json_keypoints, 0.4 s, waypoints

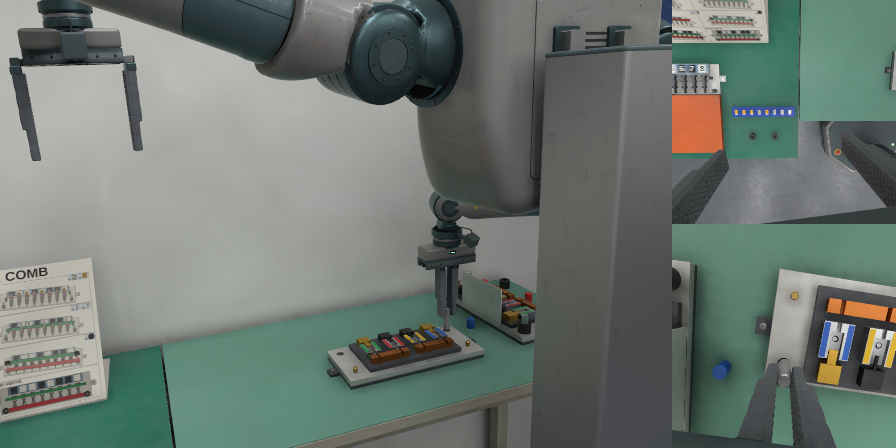R 461 -198 72, 0 0 -100, 14 99 0, 15. L 400 528 535, 0 0 -100, 0 -100 0, 128. Base. Camera -500 593 608, 86 -45 -25, -48 -88 -5
{"right": {"points": [460.1, -198.2, 191.6, 458.1, -215.4, 71.6, 462.9, -180.8, 71.6]}, "left": {"points": [400.4, 528.5, 654.7, 400.2, 454.3, 534.8, 400.2, 602.3, 534.6]}, "base": [0.0, 0.0, 0.000]}

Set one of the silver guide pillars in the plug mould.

{"right": {"points": [462.7, -199.3, 188.8, 460.2, -209.2, 68.8, 463.1, -189.0, 68.8]}, "left": {"points": [400.2, 528.2, 654.8, 400.2, 454.1, 534.9, 400.1, 602.1, 534.8]}, "base": [-0.1, 0.6, 0.001]}
